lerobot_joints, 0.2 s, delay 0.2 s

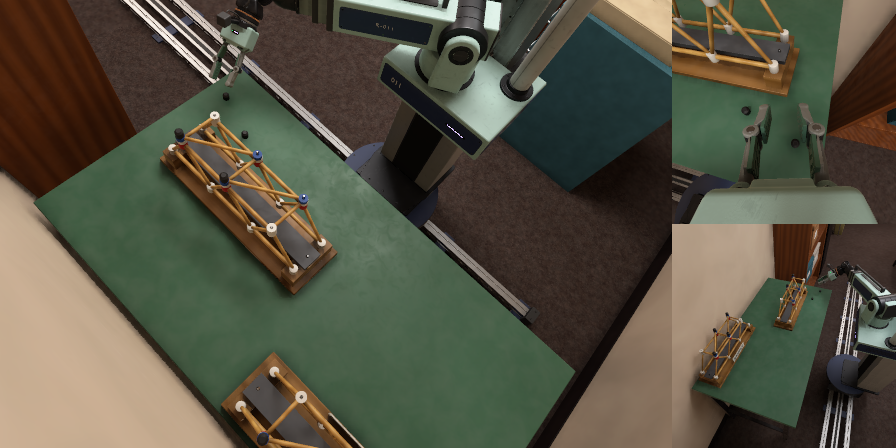R joints 59 85 17 17 -127 75 -84, 480 -374 120, 77 21 -60, 26 -96 -1, 34. Torso joints 627. Base. Camera 904 271 1012, -35 -18 -92, -68 72 12
{"j1.pos": 58.9, "j2.pos": 85.2, "j3.pos": 17.4, "j4.pos": 17.4, "j5.pos": -126.8, "j6.pos": 74.6, "j7.pos": -84.0, "grip.pos": 35, "t1.pos": 627.1, "forward.pos": 0.0, "left.pos": 0.0, "turn_left.pos": 0.0}

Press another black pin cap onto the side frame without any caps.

{"j1.pos": 62.2, "j2.pos": 79.1, "j3.pos": 26.9, "j4.pos": 26.9, "j5.pos": -125.8, "j6.pos": 73.6, "j7.pos": -91.0, "grip.pos": 35, "t1.pos": 627.1, "forward.pos": 0.0, "left.pos": 0.1, "turn_left.pos": 0.0}
